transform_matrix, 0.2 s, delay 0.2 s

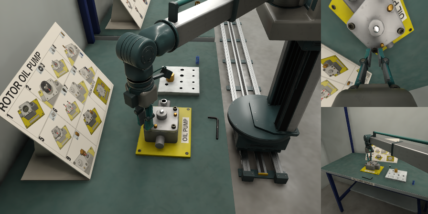R 617 809 949, -2 1 -100, -79 61 2, 17. Base. Camera 504 1326 1477, 10 -74 -67, -99 -10 -3
matrix: -0.607 -0.794 -0.018 0.617 -0.794 0.607 0.006 0.809 0.006 0.018 -1.000 0.949; gripper: 0.017
base: 0.000 0.000 0.000

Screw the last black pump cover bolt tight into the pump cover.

matrix: -0.570 -0.821 -0.018 0.616 -0.821 0.570 0.002 0.810 0.008 0.016 -1.000 0.949; gripper: 0.000
